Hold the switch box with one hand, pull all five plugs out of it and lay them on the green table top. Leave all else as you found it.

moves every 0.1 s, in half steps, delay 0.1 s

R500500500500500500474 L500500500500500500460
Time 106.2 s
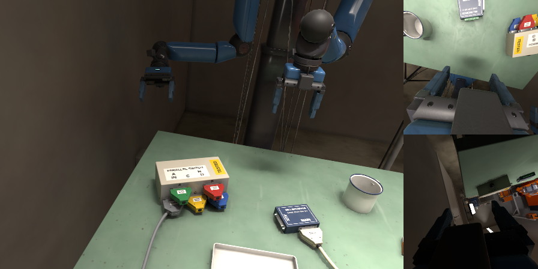C531 R470615490502551414599489496094e547575553 L572589433500600500400500509094e616555495

R500500500500488520500 L492502496497504502460
R500500500498470550500 L477506490493512508460
R500498500498458568500 L462510487488518514500
R500498500499456572500 L451512483484522518500
R500500500497456574500 L445510479482524519467
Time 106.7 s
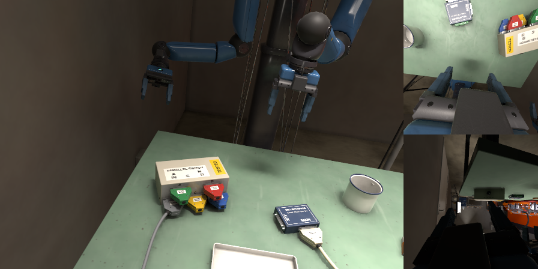C531 R470615490503551414597521515080e547575553 L567591431494600496402495518083e616555496

R501500502497456574500 L445508479482526519500
R501500502499456572500 L445506482480526520500
R500500500499456572500 L444504483479524522500
R500498500497456574500 L444500483478522520500
R500498500497456574500 L442496485478522520500
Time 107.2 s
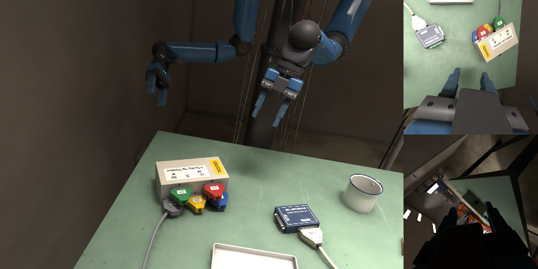C531 R470615490503551414538579548068e547575553 L550593425471594481412482545050e615556498

R492498486503462559500 L443494486476522519500
R476494466507472535500 L444492488475522520500
R468490449510476523500 L444490488475520520500
R469490441512476521500 L447486488475518520500
R472488435512474521500 L450484488474518518500
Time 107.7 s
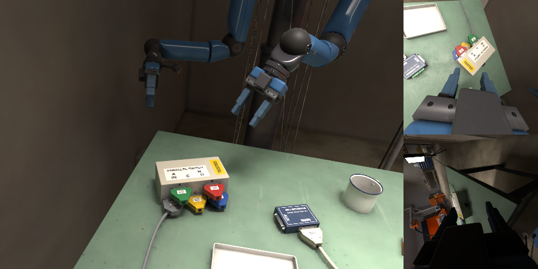C531 R465613481507557418487582556068e539575552 L534591422450581469427480566050e614557500

R477486429510474520500 L451482490471516518500
R485486426510474520500 L454478493471514518500
R491486423510474520500 L455474495469514519500
R495486420510474520500 L458472492469512519500
R503484416509474521500 L464470493468510518500
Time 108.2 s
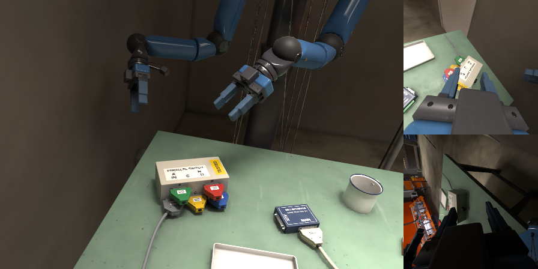C531 R460610461515567428457570557068e523572543 L521585419432560457441490580050e614558503

R509484414509474521500 L471472495472506517500
R516484414509474518500 L478478497479504512500
R523480413509474518500 L486486498485502507500
R527478412508472519500 L496492498
R533478413508472519500
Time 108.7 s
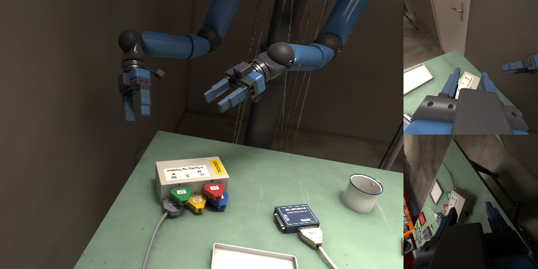C531 R464605436518577439431555547068e513567528 L514580418424543450445500584050e614559505

R540476415508474519500
R544474417505474519500
R548472419505474519500
R552470424505476519500
R556468425504476518500
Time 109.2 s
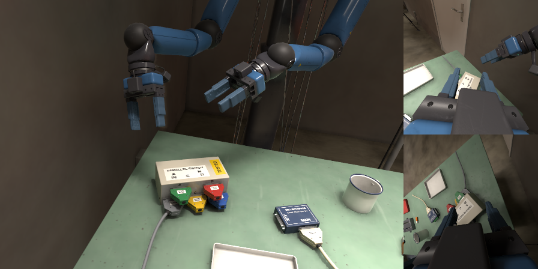C531 R476599412518584448412537530068e511558510 L514579418425543450445500583050e614559505

R558466429501476517500
R561462432501478517500
R563460435501478517500
R564460439501478517500
R558462447501482514500
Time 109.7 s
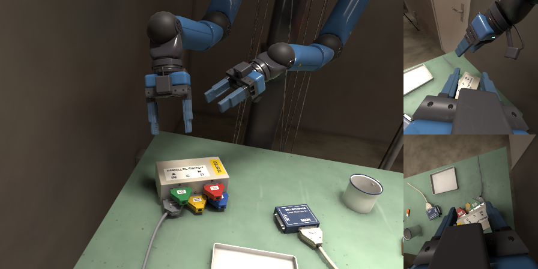C531 R492590394515587453403523511068e515549494 L514579418425543450445500583050e614559505

R546468458499486511500
R530480476498492507500
R512492493
hold
hold
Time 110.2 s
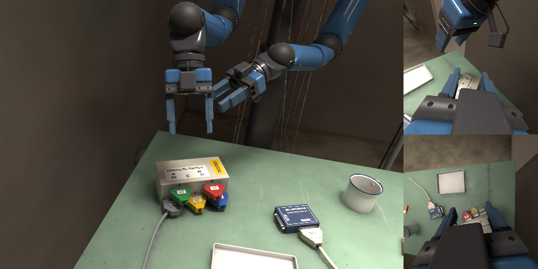C531 R502583385512588454401514500068e520543487 L514579418424543450445500584050e614559505

hold
R500502500 L500504500
R500512500e499512498 L501514502e500514500
R500526500e499528498 L501526502e500530500
R500538500e500538500 L500538500e500540500
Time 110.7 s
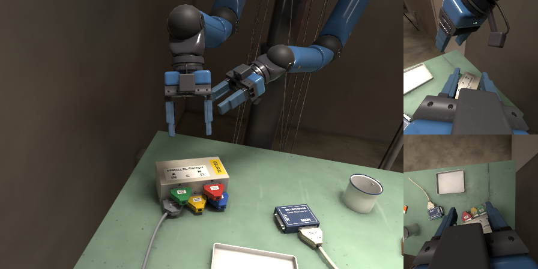C531 R502585385512588454401514500068e520544487 L514582418424543450445500584050e614560505

R500546500e500540500 L499546498e500540500
R500550500e500540500 L500550500e500540500
R500544500e500538500 L500544500e500540500
R501538502e500538500 L501538502e500540500
R501534502e500538500 L501532502e500538500
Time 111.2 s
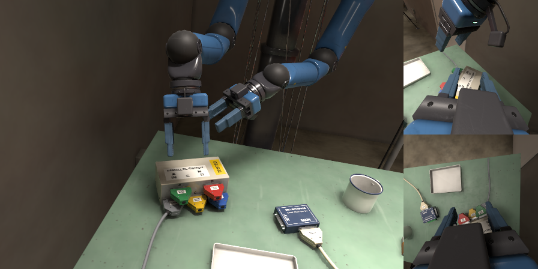C531 R502598385512588454401514500068e520555487 L514595418424543450445500584050e614571505

R501536502e500538500 L500534500e500538500
R500536500e499538498 L500536500e500538500
R500538500e499538498 L500538500e500540500
R500538500e500538500 L500538500e500540500
R501538502e500540500 L500538500e500540500
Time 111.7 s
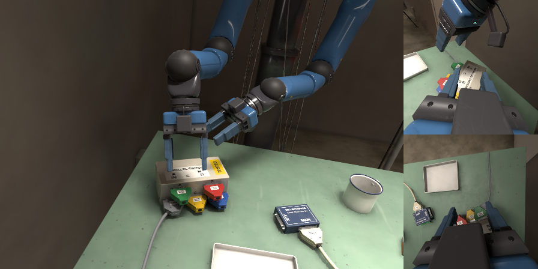C531 R502609385512588454401514500068e520566487 L514605418424543450445500584050e614582505

R501538502e500540500 L500538500e500540500
R500536500e499538498 L501536502e500540500
R498526501e499536498 L501526502e500540500
R498512501e499524498 L500512500e500526500
R500502500
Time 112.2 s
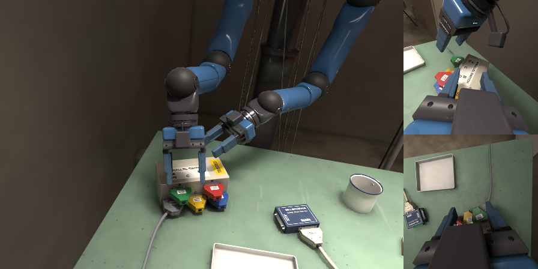C531 R502618385512588455401514500068e520577487 L514614418424542450445500583050e614593505

hold
hold
L501502502
hold
R500506503500494503500 L500512500
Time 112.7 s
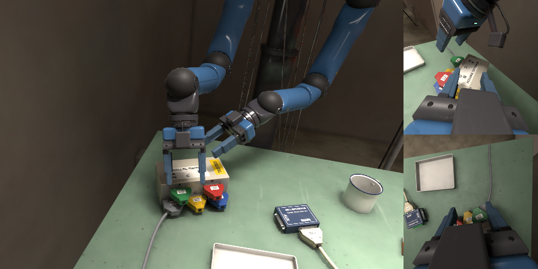C531 R502618385512588454401514500068e520578487 L514614418424542450445500584050e614594505

R499514508498486507500 L502530499
R496522514499478511500 L502542499501502502500
R495528517498472514500 L500546500
R495528517496474514500 L500538500
R496524514496478511500 L500524500
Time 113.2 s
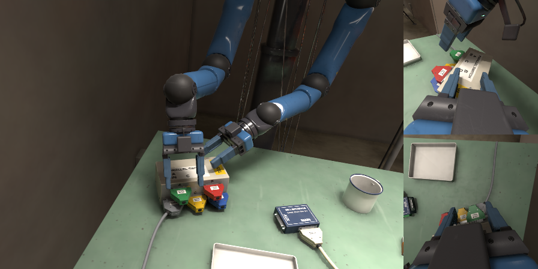C531 R501623388512588455402505482068e520580489 L514624418424542451446499584050e614594505

R499514508498486507500 L500514500
L501510502
L501510502
R500500500
hold
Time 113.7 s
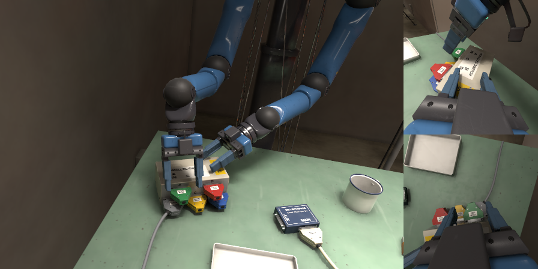C531 R501626390512588455404500474068e520583491 L514626417424541451446500584050e614594504

hold
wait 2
R497524502
R495544507
R496540508
R497522505
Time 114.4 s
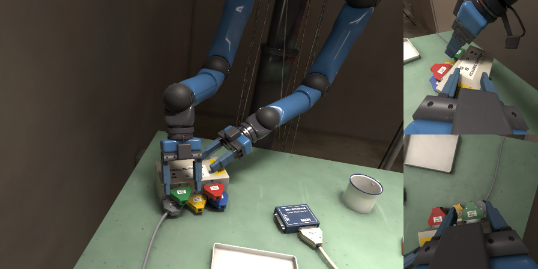C531 R500631390512588455404500474068e520583492 L514626417423541450446500584050e614594504

R498508504
hold
hold
R500502500501500502474
hold
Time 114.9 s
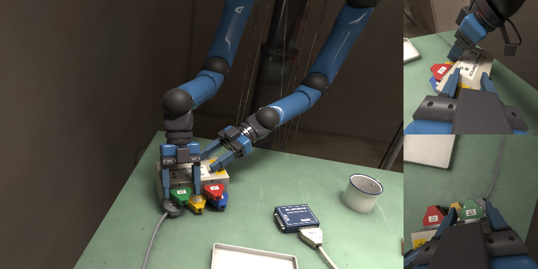C531 R500634391512588455404500474068e520584493 L514626417423541450446500584050e614594504

hold
hold
hold
hold
R499500498
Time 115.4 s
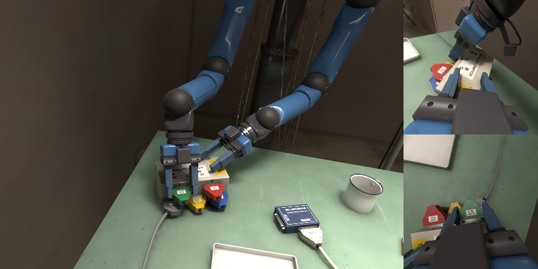C531 R500634392512589455404500474054e520584493 L514626417423541451446500584050e614594504

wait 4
R498500497
hold
hold
hold
R500500513 L502510516500504500500
R502500529 L503510533500508500500
R510500551 L504510550500510503500
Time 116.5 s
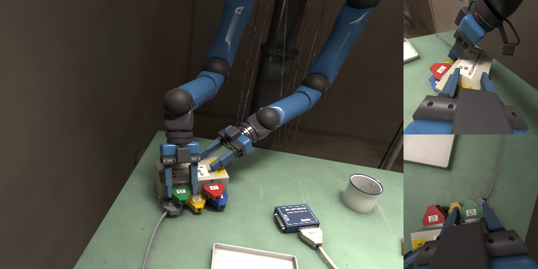C531 R500634393511588454403499474054e520585494 L514626419422540452447500585050e614594505

R513500568 L507508563498514504500
R514500578 L510508574498516504500
R512500580 L508508575499518506500
R511500575 L506506572499518506500
R510500568 L504506566498516504500
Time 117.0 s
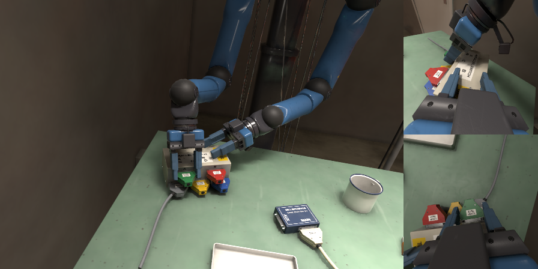C531 R503634411511588454403499474054e525597509 L516626436414534462459500591050e622601515

R509500554 L504506553498514504500
R507500541 L504506540500510503500
R505500522 L503516523
R501500504 L502524509
L501526504
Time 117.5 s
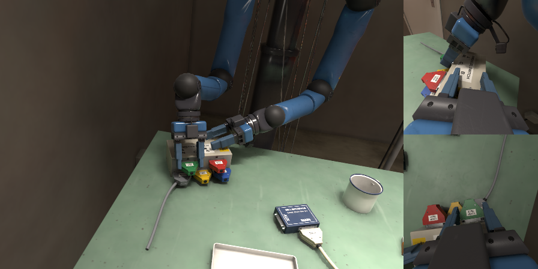C531 R504634421511588454403499474054e528602519 L517626447410529468467500594050e627604521

hold
hold
R498500497500506497500 L502530506
R498500494500514497500 L502532506502502493500
R497500490502520499500 L502534503
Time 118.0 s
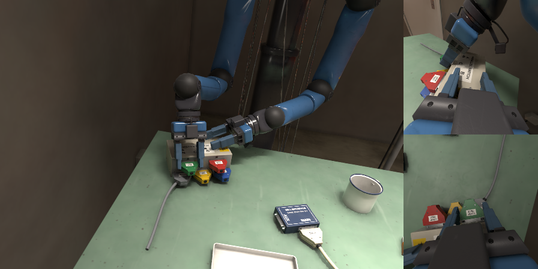C531 R504634421511588454403500477054e528602519 L517626447409527468467500594050e627604521

R497500487500518500500
R500500487500504500500
R504500486499488498500 L502534503
R508498484497480500500
R510498480497480500500
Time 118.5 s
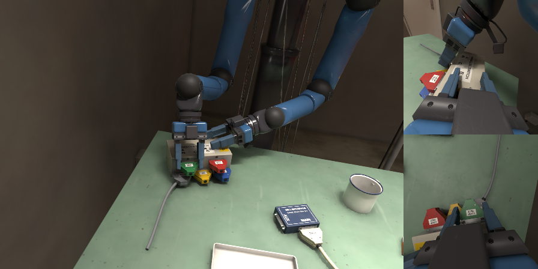C531 R504634420509589455402500479054e528602518 L517626447409527468467500594050e627604520

R507498474
R505498468497498500500
R503498472
hold
hold
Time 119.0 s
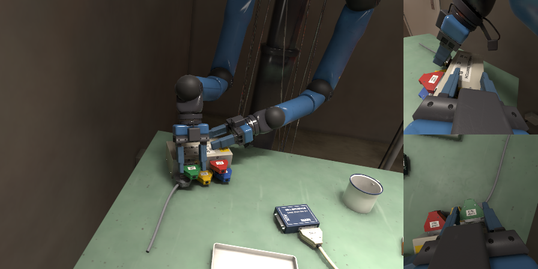C531 R506633416512589455404500473054e527600514 L517626447409527468467500594050e627604520

R498502497 L501534504
R494502499 L501534507
R498502497
R511504476
R524506453
